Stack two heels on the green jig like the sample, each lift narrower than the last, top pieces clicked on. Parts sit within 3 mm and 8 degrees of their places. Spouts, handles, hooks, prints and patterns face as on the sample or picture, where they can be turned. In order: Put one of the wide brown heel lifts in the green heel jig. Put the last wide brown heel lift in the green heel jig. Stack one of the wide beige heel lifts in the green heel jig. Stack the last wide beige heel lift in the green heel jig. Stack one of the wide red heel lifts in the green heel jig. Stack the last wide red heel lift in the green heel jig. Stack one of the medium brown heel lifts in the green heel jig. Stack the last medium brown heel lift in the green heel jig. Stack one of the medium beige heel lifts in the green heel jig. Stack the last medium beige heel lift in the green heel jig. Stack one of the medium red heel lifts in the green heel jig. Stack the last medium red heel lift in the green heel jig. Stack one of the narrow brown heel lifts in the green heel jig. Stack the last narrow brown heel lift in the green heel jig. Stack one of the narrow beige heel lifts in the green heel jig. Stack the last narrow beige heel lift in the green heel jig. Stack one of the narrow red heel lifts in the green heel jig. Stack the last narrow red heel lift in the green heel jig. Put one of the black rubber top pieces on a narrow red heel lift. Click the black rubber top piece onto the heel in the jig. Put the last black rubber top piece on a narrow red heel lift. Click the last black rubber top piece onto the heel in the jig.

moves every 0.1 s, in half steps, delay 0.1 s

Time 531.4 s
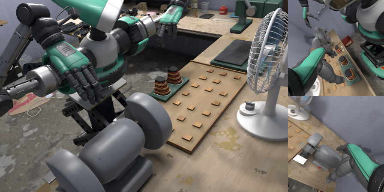C534 R452587390500600501579501439096t515488623i521606624m504606625r487607622l472604602e373598403 L516601501498600498562503579081t515501624i524406625m506406625r490460566l479461560e535598590

L512492521
L505498506
hold
hold
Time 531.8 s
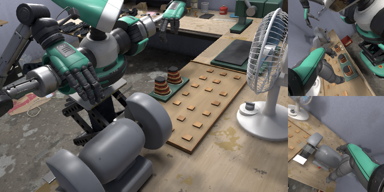C534 R452587390500600501579501439096t515488623i521606624m504606625r487607622l472604602e373598403 L518600504499600498562502579081t515501624i524406625m506406625r490460566l479461560e534599591

hold
hold
hold
hold
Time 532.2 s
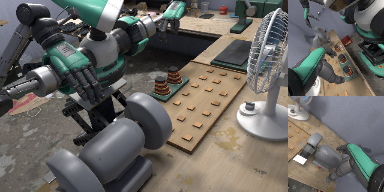C534 R452587390500600501579501439096t515488623i521606624m504606625r487607622l472604602e373598403 L518600504499600499562502579081t515501624i524406625m506406625r490460566l479461560e534598591

hold
hold
hold
hold
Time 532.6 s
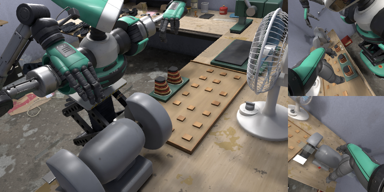C534 R452587390500600501579501439096t515488623i521606624m504606625r487607622l472604602e373598403 L518600504499600499562502579081t515501624i524406625m506406625r490460566l479461560e534598591

done
